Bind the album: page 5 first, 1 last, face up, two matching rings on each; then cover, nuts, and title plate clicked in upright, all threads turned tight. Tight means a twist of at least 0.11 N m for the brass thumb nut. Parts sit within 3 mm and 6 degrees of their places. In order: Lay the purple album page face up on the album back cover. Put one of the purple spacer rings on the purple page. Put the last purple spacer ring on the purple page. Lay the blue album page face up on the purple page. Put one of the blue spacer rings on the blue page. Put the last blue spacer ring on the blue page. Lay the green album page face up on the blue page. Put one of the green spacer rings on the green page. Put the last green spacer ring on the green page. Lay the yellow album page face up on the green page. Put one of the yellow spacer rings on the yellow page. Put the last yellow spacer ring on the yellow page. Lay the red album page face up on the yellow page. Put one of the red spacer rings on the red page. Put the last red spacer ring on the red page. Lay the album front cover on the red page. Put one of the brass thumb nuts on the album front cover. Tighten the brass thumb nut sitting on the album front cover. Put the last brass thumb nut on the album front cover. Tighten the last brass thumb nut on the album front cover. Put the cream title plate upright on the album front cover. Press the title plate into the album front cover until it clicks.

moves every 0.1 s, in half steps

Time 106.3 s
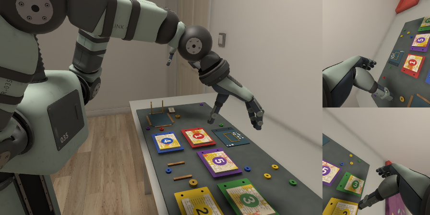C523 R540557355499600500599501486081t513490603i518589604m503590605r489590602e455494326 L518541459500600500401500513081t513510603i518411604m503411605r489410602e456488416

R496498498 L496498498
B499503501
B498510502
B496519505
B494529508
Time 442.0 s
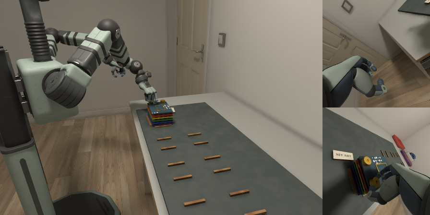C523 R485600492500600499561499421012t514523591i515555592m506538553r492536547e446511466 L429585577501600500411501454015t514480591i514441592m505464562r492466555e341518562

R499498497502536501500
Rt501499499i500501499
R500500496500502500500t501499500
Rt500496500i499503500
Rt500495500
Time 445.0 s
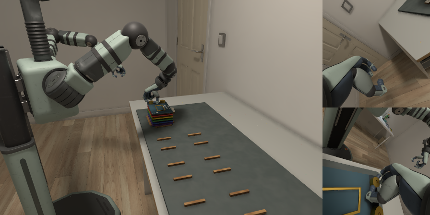C523 R485600493500600500412500548012t514521590i514555592m506536562r492534555e476512433 L429585577501600500411501454015t514480591i514441592m505464562r492466555e340518562

R500498496500598500500t500505498
R500498496500614500500t501506498i501494498m500500497
R500498496500618500500m500500497r500500498
R500498496500620500500r500500498
R499500497500620500500m500500497r500500498
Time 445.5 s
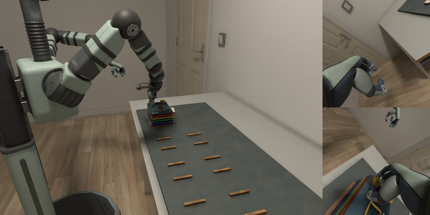C523 R485600492500600499490501600010t514523590i515555591m506536557r492534551e471502421 L429585576501600500411501454015t514480591i514441592m505464562r492466555e340518562

R499500497500618500500r500500498
R499500497500616500500e462478545
R499500497500610500500m500500498r500501498e475494555
R499500497502604501500e464498578
R499500497500602500500
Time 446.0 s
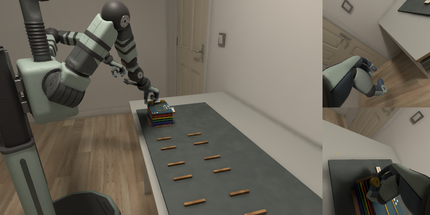C523 R485600492499600500578501562010t514523590i515555591m506537554r492535548e460497433 L429585576501600500411501454015t514480591i514441592m505464562r492466555e341518562

R501500498500610500500m500501499r500501499
R501498498500618500500
R501498498501620498500
R501498498500620500500
R501498498500620500500
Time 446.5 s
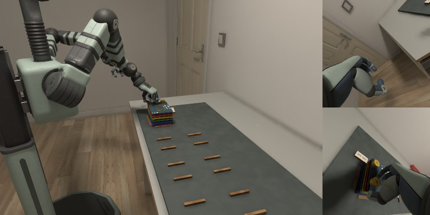C523 R485600492500600499594500466011t514523590i515554592m506537553r492536548e447502457 L429585577501600500411501454015t514480591i514441592m505464562r492466555e341518562

R499498497502616501500t501504498i501495498
R499500497502594501500t500501500i500499500
R499500497502568501500t500499500i500501500
R499498497500536500500
Rt500499500i500501500
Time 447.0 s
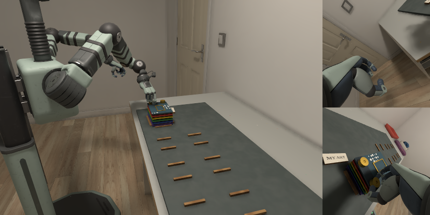C523 R485600492500600500548500412012t513522591i515556592m506537553r492536548e447513468 L429585577501600500411501454015t514480591i514441592m505464562r492466555e341518562

Rt500498500i500501500
Rt500496500i499503500
Rt500496500
Rt500498500i499503500m500499503r500499503
R499500497502496501500m500499506r500499504
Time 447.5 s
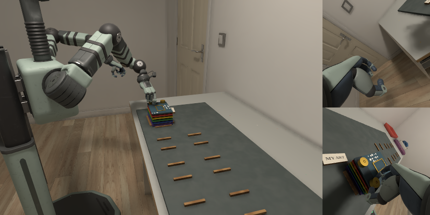C523 R485600492500600500547499412018t513518591i514559592m506537554r492535548e446514468 L429585577501600500411501454015t514480591i514441592m505464562r492466555e341518562

R500500496502476501500m500499506r500498505
R500498496500452500500m500500505r500499505
R502498496500424500500m500500504
R502500496500404500500e505454453
R500500496500396500500r500500501
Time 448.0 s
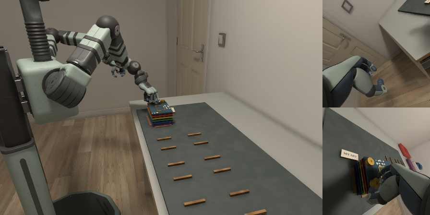C523 R485600492500600500584500446018t513518591i514560592m506536562r492534555e447505461 L429585577501600500411501454015t514480591i514441592m505464562r492466555e341519562

R499500497500394500500
R500498500503394499500
R501498498503394499500t501502500i501497500
R501498498500394500500t501505500i501494500
R501498498500398500500
